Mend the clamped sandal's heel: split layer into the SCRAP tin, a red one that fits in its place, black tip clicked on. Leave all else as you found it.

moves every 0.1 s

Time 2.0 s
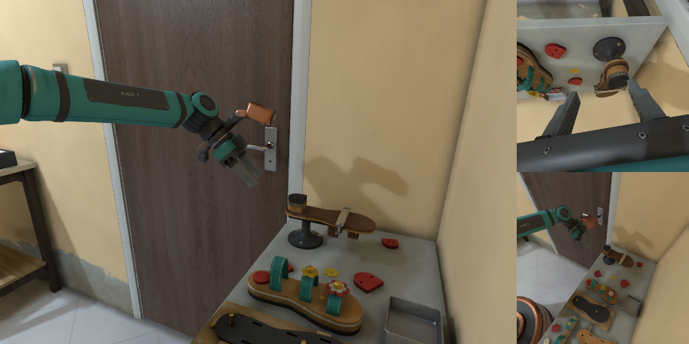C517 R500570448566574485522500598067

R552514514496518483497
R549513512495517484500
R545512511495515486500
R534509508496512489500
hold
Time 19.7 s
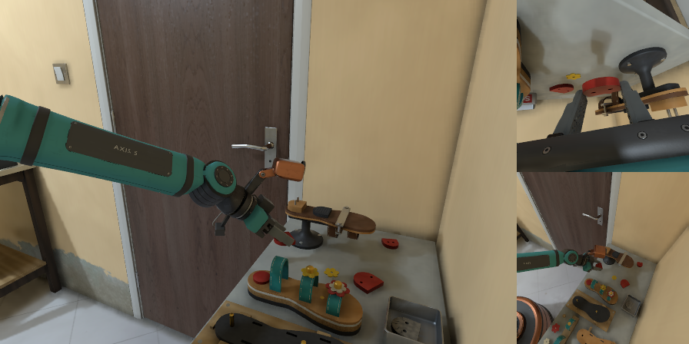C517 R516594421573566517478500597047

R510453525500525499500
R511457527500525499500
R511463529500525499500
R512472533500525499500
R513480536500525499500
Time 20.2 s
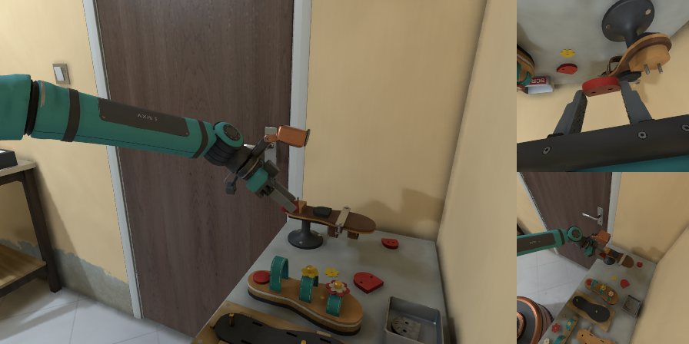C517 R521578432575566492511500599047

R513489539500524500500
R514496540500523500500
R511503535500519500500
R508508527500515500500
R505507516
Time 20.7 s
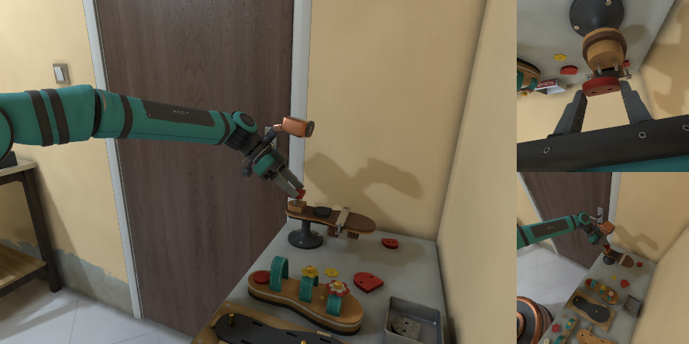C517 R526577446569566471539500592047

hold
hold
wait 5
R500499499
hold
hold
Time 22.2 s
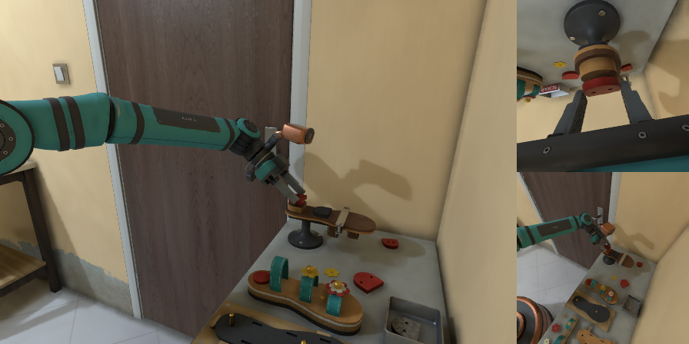C517 R527583448568565467543500590047

R499508499500500500515
R499504499
hold
hold
R500499499
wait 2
R511499493499500497500
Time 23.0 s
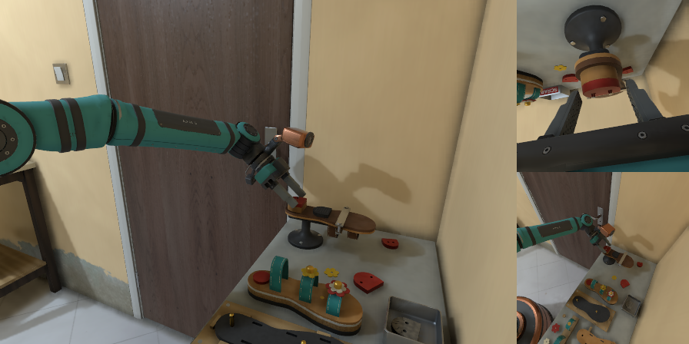C517 R527584448568565467543501590062

R523500488498500495503
R535503482497500493500
R540505480497500493500
R536507481
R527508486499500496500
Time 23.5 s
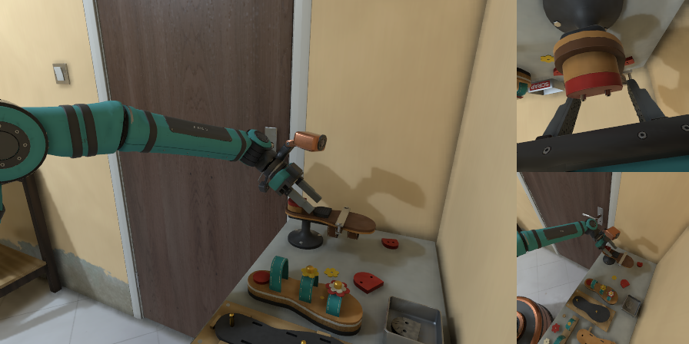C517 R539586443573559465543500590065

R517506490
R509503494
hold
hold
hold
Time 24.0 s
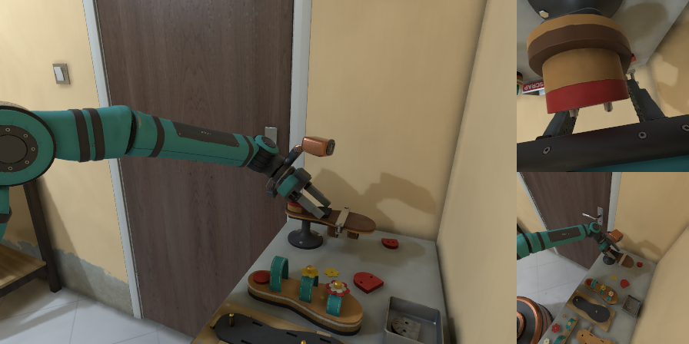C517 R543588440574557465543500590065

R500499499500499500471
hold
hold
R499499499500500500500
hold
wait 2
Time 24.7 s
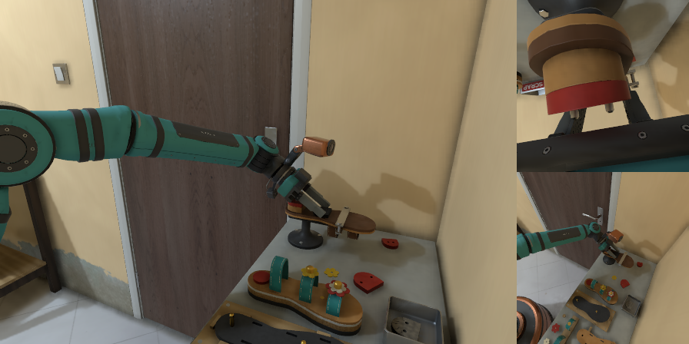C517 R544588440574557465543500590045

R498487500
R496476501
R487466505
R477464510
R466473515
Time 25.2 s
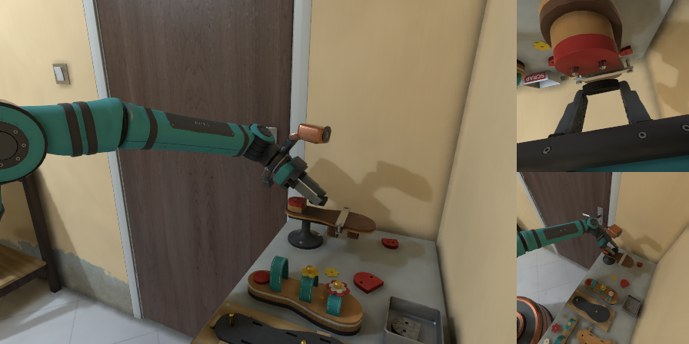C517 R539579442574557465543500590045

R460486518
R463498516
R471504513
R482504507
hold
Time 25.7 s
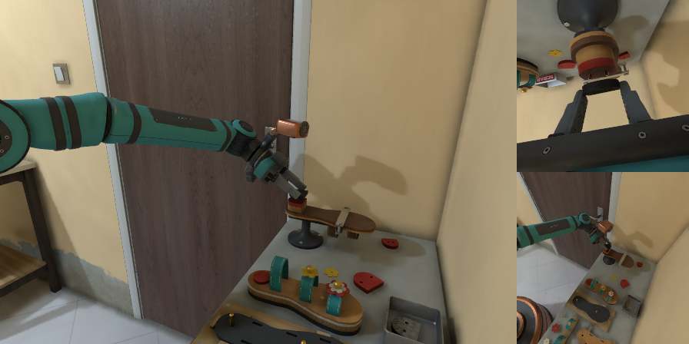C517 R528578448574557465543500590046

hold
hold
hold
R500502499
R500505499
R500508499
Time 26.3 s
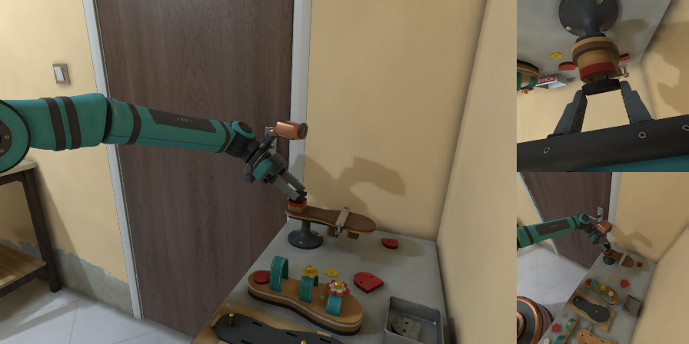C517 R527580448574557465543500590047

R500510499
R499510499
R499513499
R499514499
R499517499
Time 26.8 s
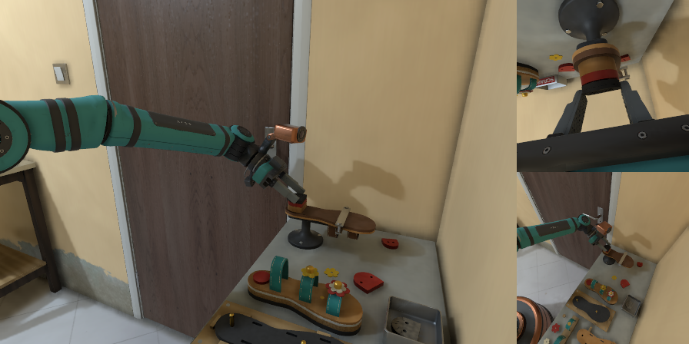C517 R527581448575556465543499590047

R499518499
R499517499
R499511499
R499506499
R500502499
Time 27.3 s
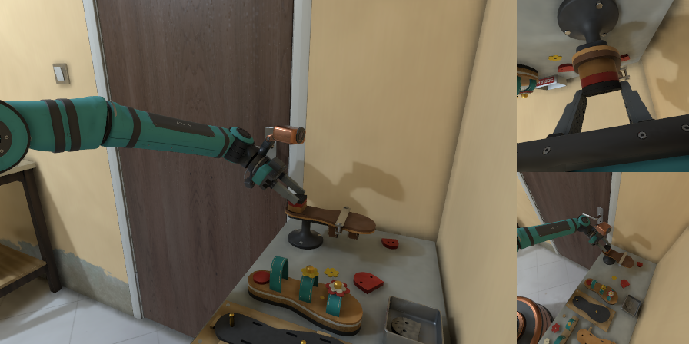C517 R527582448576555465543498590047

R500498499
R500497499
hold
hold
hold
R499497500499500500517
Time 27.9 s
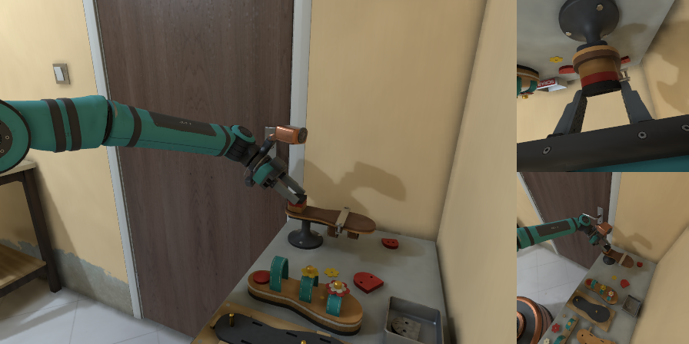C517 R527582448574557465543499590047

hold
hold
hold
R494493501
R482483507
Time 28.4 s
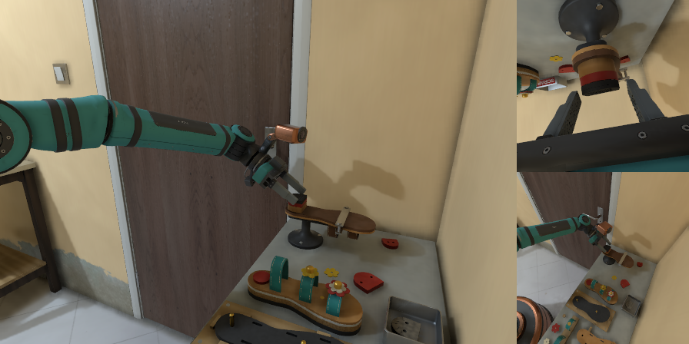C517 R527582449574557465543500590064

R470470513500500500511
R461457517
R460453518500500500505
R465456515
R474468511
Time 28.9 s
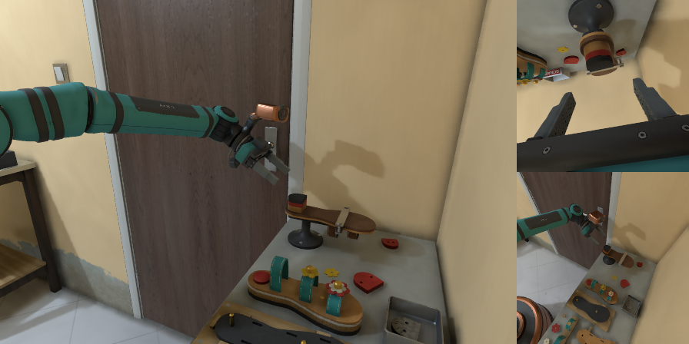C517 R514567455574557465543500590080

R485481505
R493490502
hold
hold
hold
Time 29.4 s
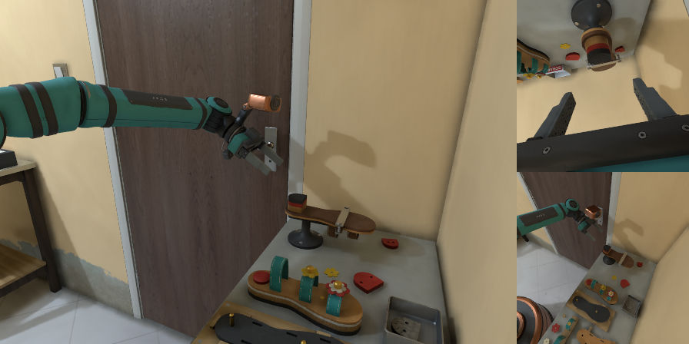C517 R510563457574557465543500590080

hold
hold
hold
R500498498
hold
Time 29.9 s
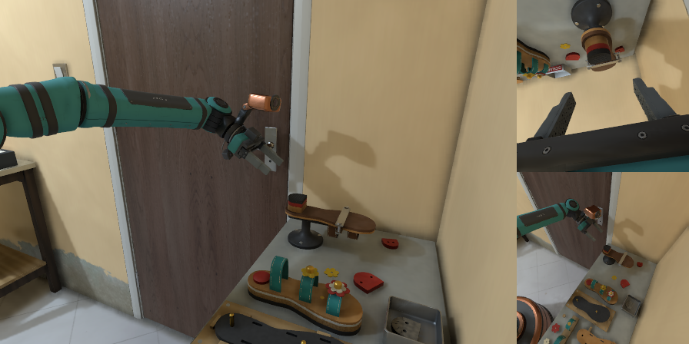C517 R510563457574557465543500590080

hold
hold
hold
hold
hold
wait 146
done
